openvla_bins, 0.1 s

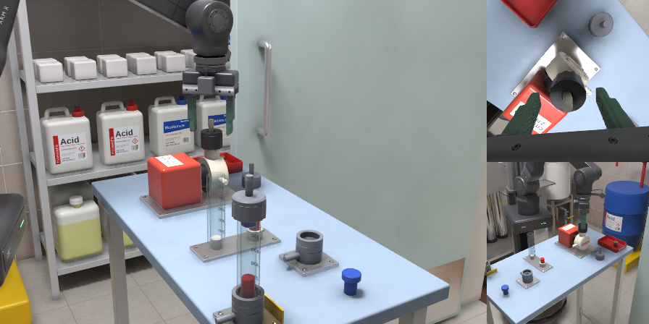R -69 -76 1178, -1 95 32, 98 8 -20, 70. Camera 470, 1 -95 -32

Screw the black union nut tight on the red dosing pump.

127 120 124 133 131 127 161
